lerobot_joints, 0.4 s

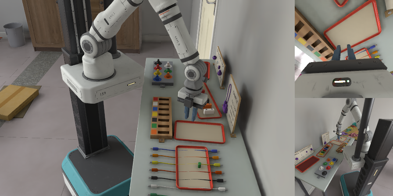R joints -22 37 111 0 32 -90, 519 187 91, -1 0 -100, 92 38 -1, 20. Torso joints 522. Base. Camera 1222 -523 846, -68 47 -56, 57 82 0
{"j1.pos": -22.2, "j2.pos": 37.0, "j3.pos": 111.3, "j4.pos": 0.0, "j5.pos": 32.1, "j6.pos": -90.4, "grip.pos": 19, "t1.pos": 522.3, "forward.pos": 0.0, "left.pos": 0.0, "turn_left.pos": 0.0}

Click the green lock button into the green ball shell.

{"j1.pos": -13.9, "j2.pos": 44.0, "j3.pos": 96.4, "j4.pos": -0.3, "j5.pos": 40.0, "j6.pos": -108.5, "grip.pos": 19, "t1.pos": 522.2, "forward.pos": 0.0, "left.pos": 0.0, "turn_left.pos": 0.0}
